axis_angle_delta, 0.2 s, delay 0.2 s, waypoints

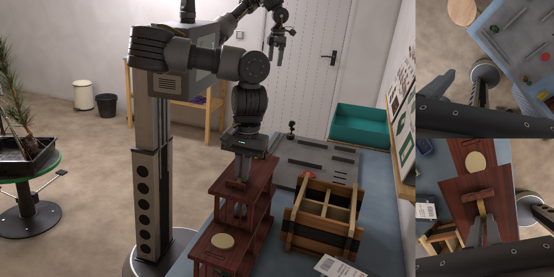R 434 -540 283, 0 0 -100, -100 9 0, 9. L 360 360 425, 0 0 -100, 50 -87 0, 110. Base. Camera 593 -1320 732, -29 87 -40, 94 33 4

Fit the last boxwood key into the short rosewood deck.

right position: 0.0 0.0 -0.1; rotation: 0.51 0.09 0.85 0.5; gripper: 1.4
left position: 0.1 -0.1 0.0
base: 0.0 0.0 0.0
